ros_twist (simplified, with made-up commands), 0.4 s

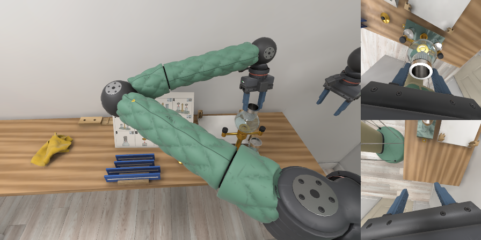R 538 -93 340, 1 0 -100, 88 48 0, 68. L 494 229 352, -25 -7 -97, 32 -95 -1, 54. Base. Camera -89 486 816, 72 3 -69, 7 -100 2

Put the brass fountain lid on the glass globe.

right_twist: {linear: {x: 0.000, y: 0.000, z: 0.000}, angular: {x: 0.00, y: 0.00, z: 0.00}}
right_gripper: {position: 0.068}
left_twist: {linear: {x: -0.001, y: -0.002, z: 0.008}, angular: {x: -0.01, y: 0.00, z: 0.01}}
left_gripper: {position: 0.068}
cmd_vel: {linear: {x: 0.000, y: 0.000}, angular: {z: 0.000}}
